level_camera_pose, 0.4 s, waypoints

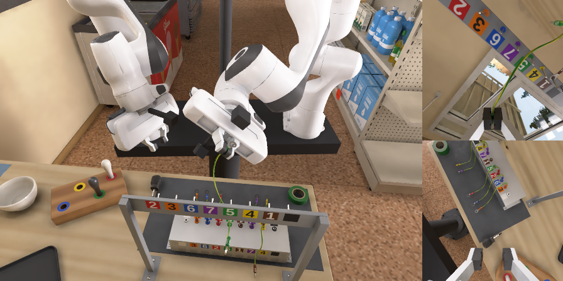R -150 461 511, 33 91 -27, -55 -5 -83, 26. L 21 337 351, -12 -2 -99, 76 64 -11, 3. Camera 696, -1 67 75, 100 2 0
R462615378533591473445495417026 L505584338488498401576564489003

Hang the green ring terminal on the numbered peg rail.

R461615378532591472442495419025 L505600329487503401581558491001
